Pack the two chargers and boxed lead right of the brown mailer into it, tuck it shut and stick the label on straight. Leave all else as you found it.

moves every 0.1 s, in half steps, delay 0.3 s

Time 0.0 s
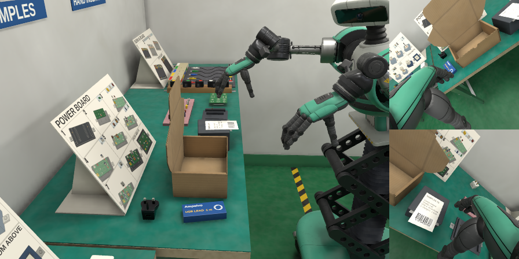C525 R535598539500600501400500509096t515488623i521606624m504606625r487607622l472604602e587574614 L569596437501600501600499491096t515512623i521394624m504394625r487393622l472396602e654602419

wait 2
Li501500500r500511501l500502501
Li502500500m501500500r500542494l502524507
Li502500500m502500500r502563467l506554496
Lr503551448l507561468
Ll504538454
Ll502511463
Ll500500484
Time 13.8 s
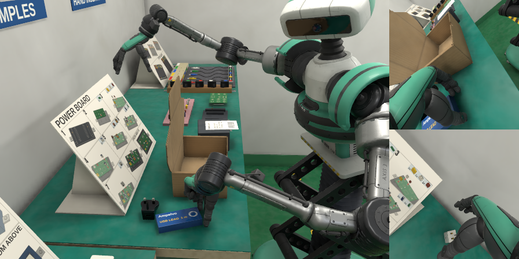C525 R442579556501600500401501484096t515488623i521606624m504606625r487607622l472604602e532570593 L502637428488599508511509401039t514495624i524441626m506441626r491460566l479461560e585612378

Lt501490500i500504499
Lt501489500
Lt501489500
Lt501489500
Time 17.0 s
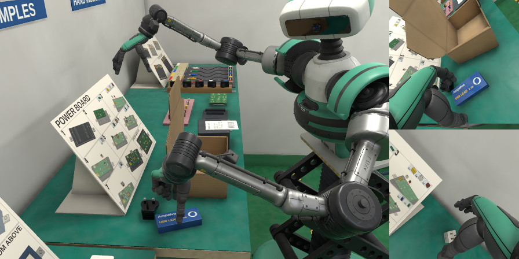C525 R441579556501600500401501484096t515488623i521606624m504606625r487607622l472604602e532570593 L485624412490599499524501403074t515498624i524409625m507409625r490460566l478461559e570604381

L500500500
hold
L502506507
L504518518498498499500
L504532529
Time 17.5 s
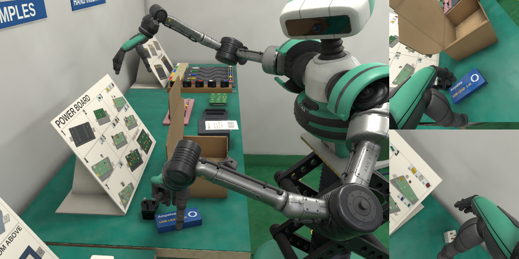C525 R442579556501600500401501484096t515488623i521606624m504606625r487607622l472604602e532570593 L485627412490599498524501403074t515498624i524408625m507409625r490460566l478461559e570605381

L504540536
L504540531
L503538520
L502528511
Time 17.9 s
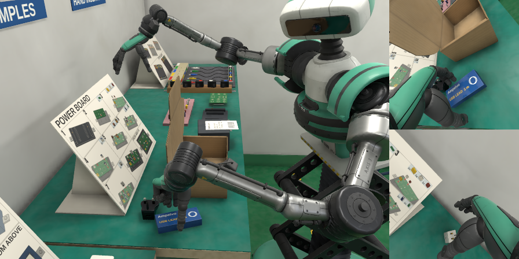C525 R442579556501600500401501484096t515488623i521606624m504606625r487607622l472604602e532570593 L485631416490599497525500403074t515498624i524408625m507409625r490460566l478461559e571607382

L501512504
hold
hold
Lt500493500i500507500m500505500
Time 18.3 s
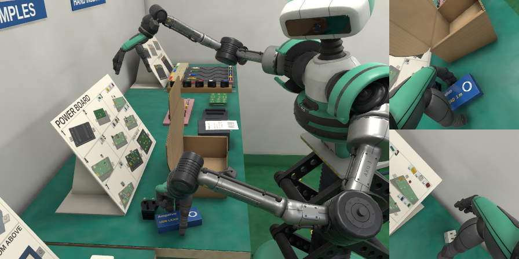C525 R442579556501600500401501484096t515488623i521606624m504606625r487607622l472604602e532570593 L486638421490599497525500403074t515498624i524409625m507409625r490460566l478461559e573610383

hold
Lt500493500m500505500
Lt500494500i500507500m500505500
Lt500495500m500505500
Lt500496500i500507500m500505500
